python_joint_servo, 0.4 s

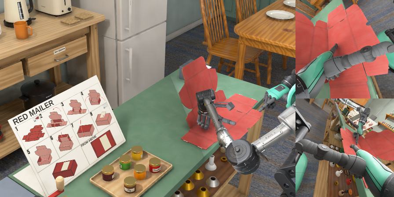R joints 34 96 -65 139 103 -17 -48, 301 -175 825, 9 19 -98, 41 89 21, 71, tips 122 3 33, 26 143 97, 6 34 82, -9 30 78, -19 32 73. L joints 44 43 -42 105 68 -82 -32, 458 152 817, -6 22 -97, -27 94 23, 77, tips 122 -1 32, 28 -152 84, 6 -33 83, -8 -30 78, -19 -32 72. Torso joints 233. Base. Camera -159 1433 1805, 51 -70 -50, -80 -60 1
right.servo_j([0.602, 1.682, -1.130, 2.425, 1.795, -0.295, -0.834])
right.gripper.move(0.071)
right.move_thumb(0.122, 0.003, 0.033)
right.move_index(0.026, 0.143, 0.097)
right.move_middle(0.006, 0.034, 0.082)
right.move_ring(-0.009, 0.030, 0.078)
right.move_little(-0.019, 0.032, 0.073)
left.servo_j([0.761, 0.754, -0.736, 1.828, 1.185, -1.432, -0.560])
left.gripper.move(0.077)
left.move_thumb(0.122, -0.001, 0.032)
left.move_index(0.028, -0.152, 0.084)
left.move_middle(0.006, -0.033, 0.083)
left.move_ring(-0.008, -0.030, 0.078)
left.move_little(-0.019, -0.032, 0.072)
torso.move(0.233)
base.move(0.000, 0.000, 0.000)

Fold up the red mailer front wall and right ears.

right.servo_j([0.509, 1.630, -1.231, 2.429, 1.712, -0.058, -0.863])
right.move_thumb(0.122, 0.001, 0.032)
right.move_index(0.027, 0.143, 0.097)
right.move_little(-0.018, 0.033, 0.072)
left.servo_j([0.790, 0.720, -0.791, 1.796, 1.123, -1.478, -0.534])
left.gripper.move(0.062)
left.move_thumb(0.122, 0.000, 0.031)
left.move_index(0.026, -0.144, 0.096)
left.move_middle(0.005, -0.033, 0.082)
left.move_ring(-0.009, -0.030, 0.078)
left.move_little(-0.017, -0.033, 0.072)
